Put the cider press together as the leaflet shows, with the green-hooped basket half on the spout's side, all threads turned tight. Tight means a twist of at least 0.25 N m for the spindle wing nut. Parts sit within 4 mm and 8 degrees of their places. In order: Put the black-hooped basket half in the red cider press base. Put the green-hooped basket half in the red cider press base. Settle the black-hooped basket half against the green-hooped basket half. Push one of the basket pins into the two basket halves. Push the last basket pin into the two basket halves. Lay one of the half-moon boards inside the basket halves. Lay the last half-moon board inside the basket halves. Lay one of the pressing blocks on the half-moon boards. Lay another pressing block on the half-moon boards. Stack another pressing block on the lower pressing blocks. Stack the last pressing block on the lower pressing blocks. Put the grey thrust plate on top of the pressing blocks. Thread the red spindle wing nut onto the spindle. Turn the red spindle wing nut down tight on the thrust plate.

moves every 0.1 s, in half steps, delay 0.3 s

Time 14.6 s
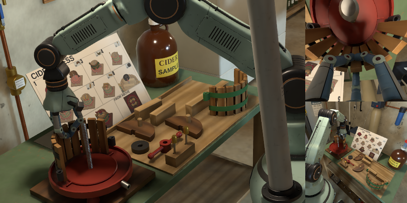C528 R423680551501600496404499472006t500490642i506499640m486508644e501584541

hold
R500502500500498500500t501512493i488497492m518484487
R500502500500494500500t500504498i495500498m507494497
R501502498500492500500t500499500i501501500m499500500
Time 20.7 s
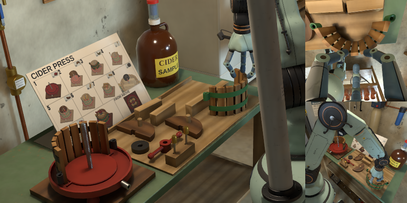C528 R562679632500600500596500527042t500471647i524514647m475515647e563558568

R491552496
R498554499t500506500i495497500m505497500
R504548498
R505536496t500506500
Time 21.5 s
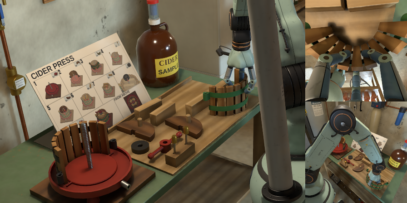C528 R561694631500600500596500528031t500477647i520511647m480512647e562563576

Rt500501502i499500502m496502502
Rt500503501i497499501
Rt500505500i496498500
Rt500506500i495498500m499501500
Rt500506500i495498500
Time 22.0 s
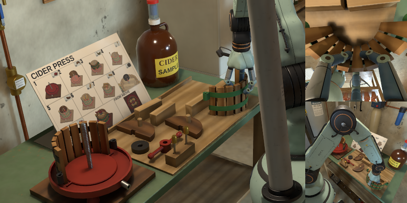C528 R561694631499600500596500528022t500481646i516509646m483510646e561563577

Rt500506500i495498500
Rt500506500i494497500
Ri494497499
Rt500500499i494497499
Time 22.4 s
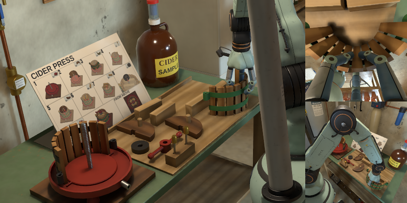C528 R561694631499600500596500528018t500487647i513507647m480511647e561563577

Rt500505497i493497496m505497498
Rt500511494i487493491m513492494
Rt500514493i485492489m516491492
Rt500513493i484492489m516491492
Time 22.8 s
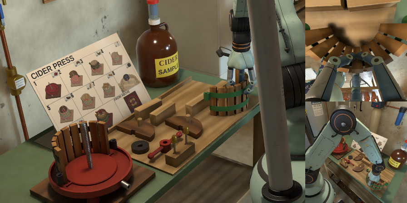C528 R561694631499600500596500528011t500491647i508504647m481511647e561563577

Rt500515492i481490487m518489490
Rt500517490i479488484m521487487
hold
R500496500
R500478500t500516490
R498458496
R490444483
R477436467t500518488i476487481m523486486
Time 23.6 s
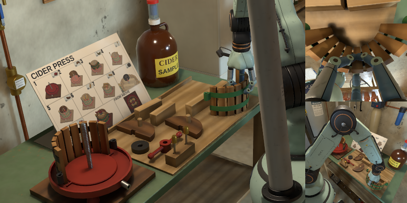C528 R561693631499600500596500528005t500494646i506503646m483510646e562563576

R462438446t500521486i474485478m526485483
R452450429t500523484i471484475m528483480
R445460422i472484475
R441466417
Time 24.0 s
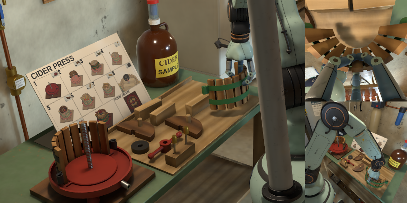C528 R558681626500600501596500528005t500494645i506503646m483510645e561555563

R440470418499498502500
R439472420m528483481
R435470419
R436472420
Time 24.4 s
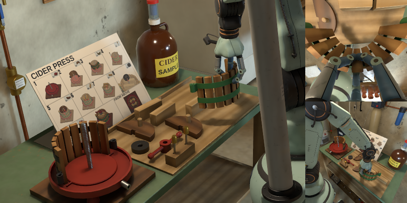C528 R547674611500600501596500528005t500495645i505503646m484510645e560550550

R433472421
R432472423499498502500
R431472421
R429472423
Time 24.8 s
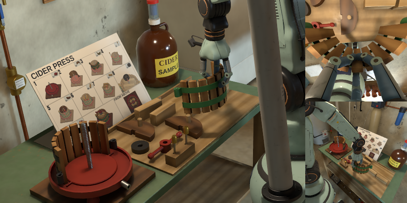C528 R534668593500600501596499529005t500495645i506503646m484510645e563546536

R430472426
R426474425496498502500
R427482426m527483481
R423488426
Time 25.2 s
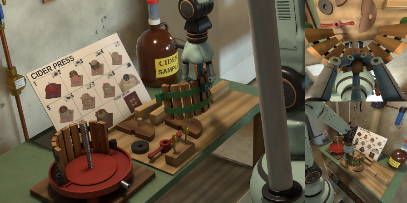C528 R520662577501600502596499529005t500495645i506503646m484510645e568545529

R420496426
R420504426
R422514430
R423522433499498502500
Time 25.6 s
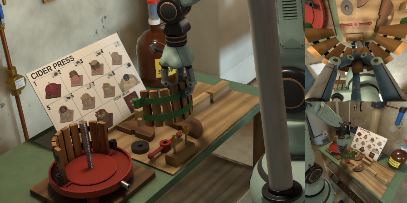C528 R504658561500600501595499530005t500495645i505503646m484510645e568545530

R420530433
R419536435
R420538436
R421538439
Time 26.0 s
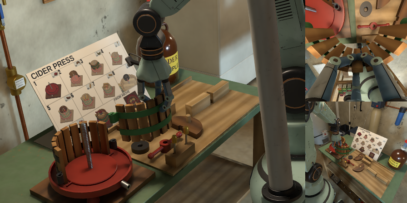C528 R488661546500600502595499531005t500495645i505503646m484510645e556547533

R424534444m527483482
R429532447t500523483
R445526461
R464518475499498502500
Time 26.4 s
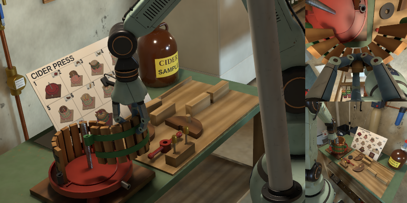C528 R471668533500600502595499531005t500495645i505503646m483509645e539553532

R484508488
hold
R500498500
R500498500500500503500
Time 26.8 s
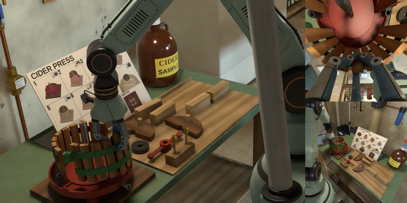C528 R458674523500600501595499532005t500495645i505503646m483510645e526559529

hold
hold
R493506503504500505500
R487514505509498509500
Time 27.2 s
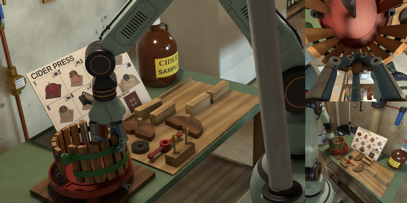C528 R458674523499600501595500532005t500495645i505503646m483510645e527559529

R484520506509496509500
R485520507505498506500
R489518509
R490514507
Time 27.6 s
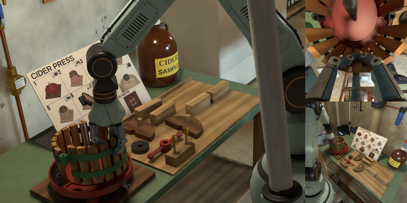C528 R457676524496600504594503533005t500495645i505503646m483510645e526559528

R494510505502500501500
R498508503
Rt500523483
R500500500
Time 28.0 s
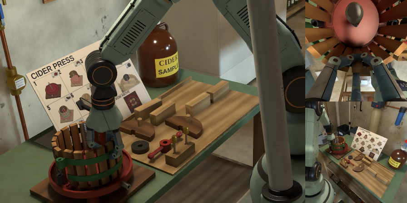C528 R454680526493600506594504534005t500495645i505503646m483510645e523561528

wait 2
R500502500500498500500t500512493i484491490m515491493
Rt500499500i499500500m501500500
R500502500500498500500t500498500i502501500m498501500
R500502500498496499500t500496500i503502500m497502500
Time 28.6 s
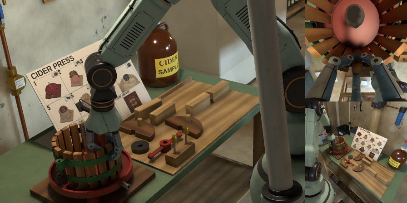C528 R453682526493600507594504534005t500495645i505503646m483510645e522562528

R500502500496496495500t500487500i511507500m491505500
R500500503493496493500t500479500i517510500m483510500
R500500503493498493500t500479500i516510500m487508500
R499500502493498493500t500488500i511506500m495503500
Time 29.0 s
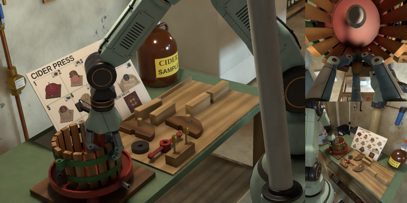C528 R453682526493600506593504536010t500492646i508504646m481511646e522562529

Rt500497501m503498501
Rm507496501
hold
hold
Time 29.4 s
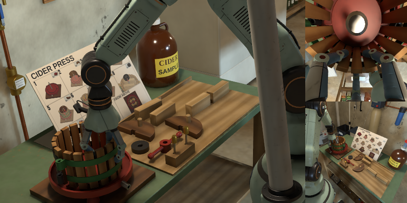C528 R453682526499600501593501538047t500470646i524514646m468519646e520563530

hold
hold
R500480500
R500458500
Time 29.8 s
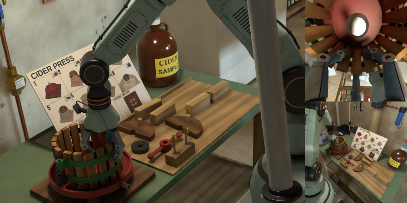C528 R453682526500600500593500538043t500471647i525514646m474515647e520563530

R500444500
R500444503498496499500
R501452516498480499500
R502466531500462500500
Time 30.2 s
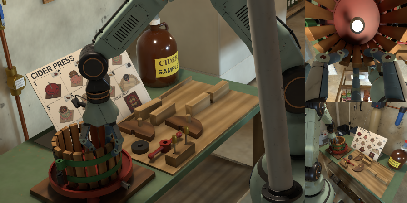C528 R453676526499600500593500538043t500471647i525514646m474515647e522562530

R502478543502446501500
R499488546502436501500
R496494544501434498500
R496496541501434498500i499500500
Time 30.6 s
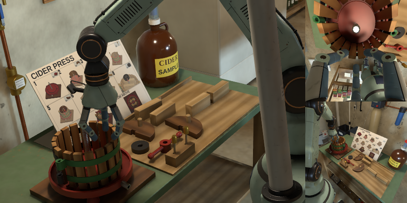C528 R454666532499600500580501560043t500471647i526514646m474515647e528558532

R492498539502434501500
R491500537502434501500
R487500532500434500500
R485500528500434500500
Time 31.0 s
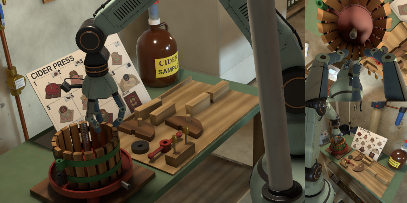C528 R453665540500600500546500589043t500471647i525514646m474515647e528559534

R483502527502432501500
R483502524502432501500
R478502521500434500500
R476502517500434500500
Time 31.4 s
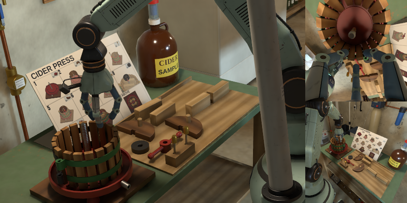C528 R450665548500600500492500600042t500471647i525514646m474515647e525561537

R474502513502434501500
R472502512502432501500
R469502510500434500500
R467502506500434500500
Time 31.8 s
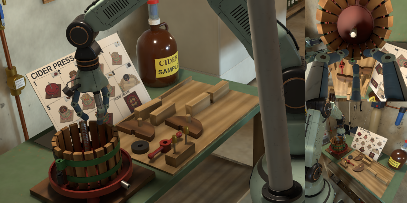C528 R445665551500600500451501587042t500471647i525514646m474515647e522563538

R464502502502434501500
R463502501502434501500
R458502497499434502500
R457502494500434500500
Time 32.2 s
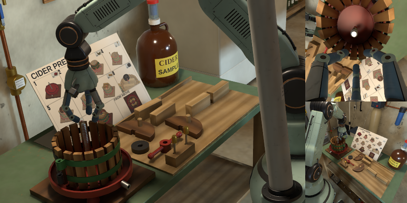C528 R438666553501600500415501552042t500471647i525514646m474515647e517568539

R455502490502436501500
R459502488502440501500
R468502490499456502500
R477502494499472502500
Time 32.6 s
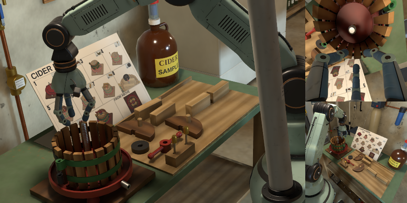C528 R429666553501600500400501505042t500471647i525514646m474515647e510573539

R490500497500486500500
R498500499
hold
hold
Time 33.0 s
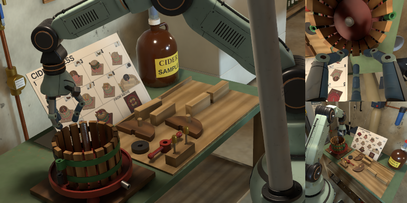C528 R423666551500600500403500476042t500471647i525514646m474515647e505579539

R506520499
R510540497
R506552499
R502554501t500505500i496498501m505497500
R498548503
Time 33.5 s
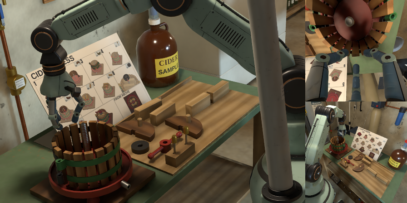C528 R424668550500600500403500475042t500471647i525514646m474515647e505579539

R498534503t500506500i496497500
R499520502t500503499i497498499m503498499
Rt500509497i489494495m511494495
Rt500513494i483490491m517490491
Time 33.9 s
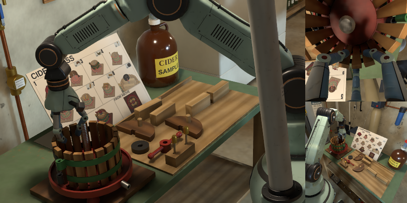C528 R424679551501600500403500475036t500474647i523513647m477513647e503582539

Rt500514494i482490491m517490491
R500500500t500515492i481490488m522487486
Rt500514492i480492487m524485483
Rt500508496i489498494m518488488
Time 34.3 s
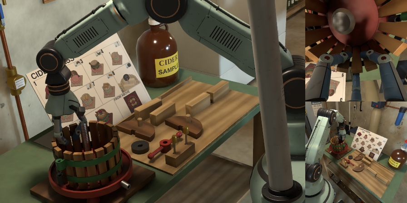C528 R424681551500600500403500475018t500483644i514507643m484510644e502583539

Rt500505497i493502497m516489490
Ri493503498m515488490
Ri492503498
Ri491503497
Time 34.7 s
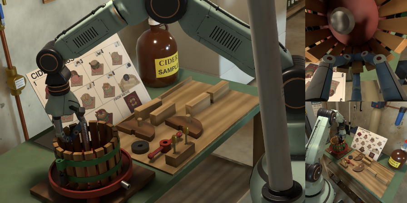C528 R424682551500600500403500475007t500489642i508499639m487509643e502584539

Ri491504497m515487490
hold
R500492500500498500500
R500484500500496500500i491505497m515487489
R498484499500494500500
R498488499500492500500
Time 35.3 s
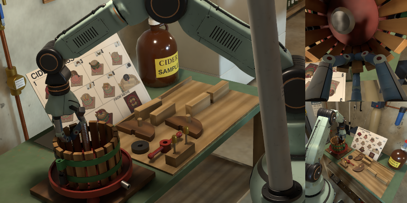C528 R424682551500600500403500475008t500489642i508500640m486509644e502583539

R498492499t500508496i488503495m518485487
Rt500511494i485502493m521483484
Rt500513492i483501490m523482481
Ri483501491
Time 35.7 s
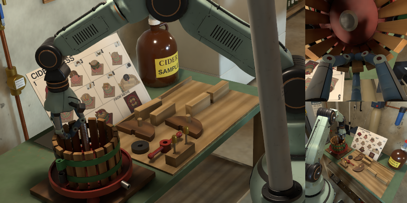C528 R423679551500600500404500471008t500489642i508500640m486509644e502583539

R500500500498500499500t500512493
R500504503494500498500
R501508506490500497500i484502492m524481481
R502508504491502499500
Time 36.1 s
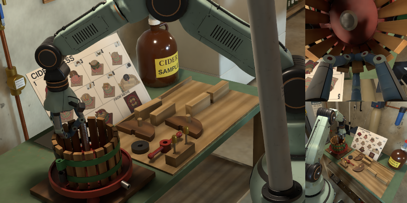C528 R423679551500600500404500470007t500490641i507500640m486508644e502582539

R502508501
R503508500498500499500
R503508500
Ri484503492m524481480
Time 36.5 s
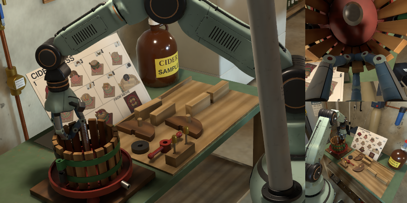C528 R424681551501600494404500471007t500490642i507500640m486508644e502584541

hold
Rm525480479
hold
R500502500t500509495i489499494m520485485
R500502500500498500500t500503498i496501498m507494496
R500502500500494500500t500499500i501501500m499500500
R501502498500492500500t500497500i503502500m497501500
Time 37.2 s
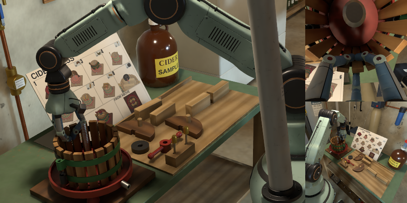C528 R424682551502600494404500471007t500490642i507500640m486508644e501585541

R501502498502492501500t500495500i504503500m496502500
R500500497503492502500t500486503i514511504m491505501
R501500496506492502500t500482504i514512505m489507502
R501500496506494502500t500487504i512510505m493504502
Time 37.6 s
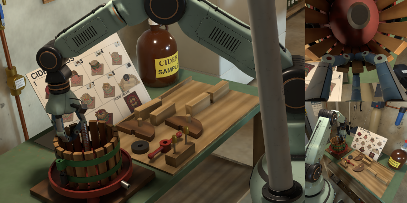C528 R424682551501600495406499466013t500487642i510501640m483510644e501584541

R502500494506498502500t500495502i507506503
R502498497504500501500
Ri502502501
Rt500500501
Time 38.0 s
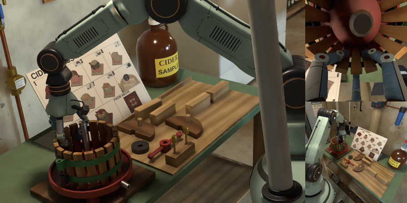C528 R424682550500600498407500462041t500471646i523512645m474515646e502584540

hold
Rt500499500
hold
R500498500
R500480500
R500460500
R500446500
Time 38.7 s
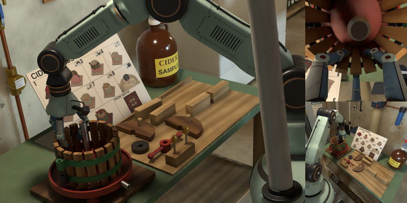C528 R424682550500600500407500462043t500470646i525514646m474515646e502583539

R500444503
R515448513
R534460529500504500500t500505500i496498500m503498500
R556472545500508500500
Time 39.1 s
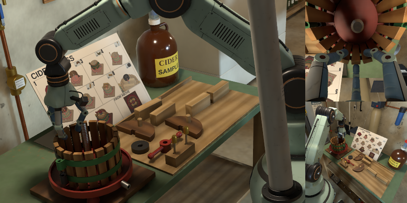C528 R424673550500600500407500463043t500470646i525514646m474515646e504580539

R575482553501510498500m503498500
R589488554501510498500t500503500i497498500m503498500
R594494547500510500500t500501500i499500500m501500500
R597498537498512499500t500505498i493496498m506496498
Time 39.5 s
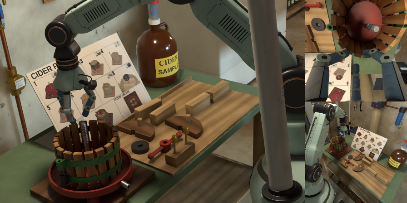C528 R433665557500600500406500466037t500474646i522513646m476514646e511573540

R600502529500512497500t500501500i499500500m502499500
R602508516501512498500t500505499i494497498m506497498
R601516503501512498500t500499501i502501501m499500501
R598526493500512497500
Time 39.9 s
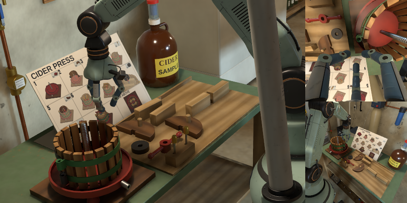C528 R454664566499600499403499474029t500478646i519511646m480512645e525562543

R595534484500512497500t500497501
R589542475501510498500m499501501
R586546468501510498500
R579548465500508500500
